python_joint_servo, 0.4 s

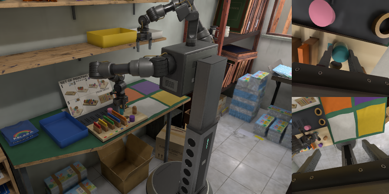R joints 153 -8 -134 96 -26 57 -158, 457 6 490, 0 0 -100, 0 -100 0, 110. L joints 81 37 -115 110 -64 -17 -17, 433 262 54, 0 1 -100, 3 -100 -1, 39. Torso joints 821. Base. Camera -699 1100 895, 64 -62 -46, -69 -72 2
right.servo_j([2.672, -0.140, -2.346, 1.668, -0.450, 0.997, -2.749])
right.gripper.move(0.110)
left.servo_j([1.419, 0.641, -2.005, 1.918, -1.115, -0.295, -0.303])
left.gripper.move(0.039)
torso.move(0.821)
base.move(0.000, 0.000, 0.000)

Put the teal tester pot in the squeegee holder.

left.servo_j([1.418, 0.641, -2.005, 1.920, -1.115, -0.296, -0.301])
left.gripper.move(0.054)
